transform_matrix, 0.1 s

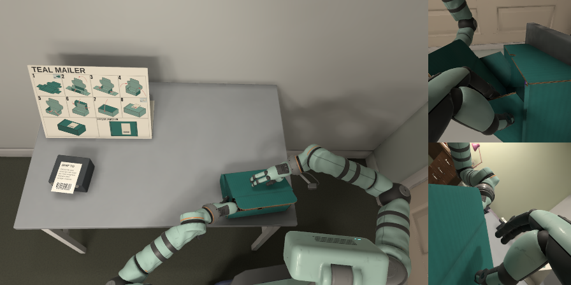R 455 -5 948, -2 45 -89, -5 89 45, 53, tips 13 6 104, 18 72 105, 4 71 106. L 437 94 881, 69 -31 -65, 17 95 -27, 6, tips 11 -28 104, 16 -42 105, 4 -50 104. Base. Camera 92 288 1974, 46 -14 -88, -15 -99 7
right matrix: -0.999 -0.049 -0.023 0.455 -0.054 0.891 0.451 -0.005 -0.001 0.452 -0.892 0.948; gripper: 0.053; thumb: 0.013 0.006 0.104; index: 0.018 0.072 0.105; middle: 0.004 0.071 0.106
left matrix: -0.702 0.175 0.690 0.437 -0.070 0.948 -0.311 0.094 -0.708 -0.267 -0.653 0.881; gripper: 0.006; thumb: 0.011 -0.028 0.104; index: 0.016 -0.042 0.105; middle: 0.004 -0.050 0.104
base: 0.000 0.000 0.000

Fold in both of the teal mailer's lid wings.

right matrix: -0.999 -0.049 -0.024 0.455 -0.054 0.891 0.451 -0.005 -0.001 0.452 -0.892 0.948; thumb: 0.013 0.007 0.104; middle: 0.004 0.071 0.105
left matrix: -0.702 0.175 0.690 0.437 -0.071 0.947 -0.312 0.094 -0.708 -0.268 -0.653 0.881; gripper: 0.013; thumb: 0.012 -0.022 0.104; index: 0.016 -0.049 0.105; middle: 0.004 -0.055 0.104
